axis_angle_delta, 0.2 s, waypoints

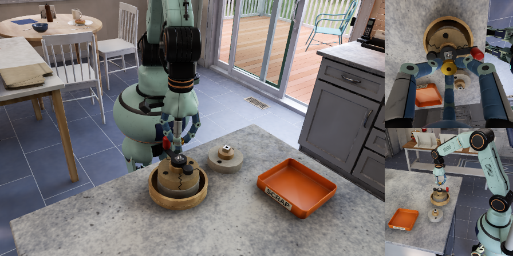R 441 -202 175, 0 0 -100, -76 65 1, 24, tips 0 -21 146, 19 9 146, -15 10 146. Base. Camera 960 -570 617, -66 52 -53, 60 80 5

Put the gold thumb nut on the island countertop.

position: 2.1 1.2 0.7; rotation: 0.00 0.00 1.00 1.0; gripper: 0.9; thumb: 0.0 1.0 -0.4; index: -1.4 -0.9 -0.7; middle: 1.1 -0.6 -0.6
